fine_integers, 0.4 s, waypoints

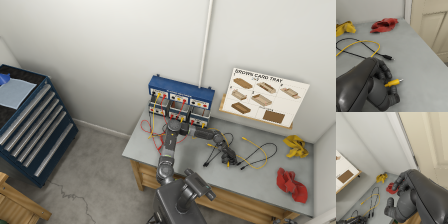R 425 -262 370, 31 85 -42, 94 -35 -1, 9, tips 17 29 106, 18 64 108, 6 43 74, -10 40 66, -22 39 59. L 514 182 5, -29 -41 -86, -81 58 0, 9, tips 18 -30 106, 18 -64 108, 6 -43 74, -10 -40 66, -21 -39 59. Base. Camera -163 -286 1602, 25 53 -81, 90 -44 -1
42535,-26185,37014,-18287,-12674,-11624,946,1738,2949,10647,1753,6442,10796,627,4347,7407,-1005,3996,6590,-2174,3871,5940,51358,18155,517,12091,-23632,3282,883,1778,-2980,10613,1782,-6419,10807,613,-4307,7428,-959,-4013,6590,-2084,-3934,5950,0,0,0

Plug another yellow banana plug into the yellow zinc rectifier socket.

42478,-26184,37041,-18277,-12678,-11639,942,1740,2942,10648,1774,6484,10761,624,4351,7420,-1009,3991,6581,-2150,3867,5944,51393,18113,-655,12111,-23642,3296,883,1780,-2977,10592,1772,-6388,10775,664,-4332,7481,-969,-4016,6586,-2147,-3948,5932,-5,0,0
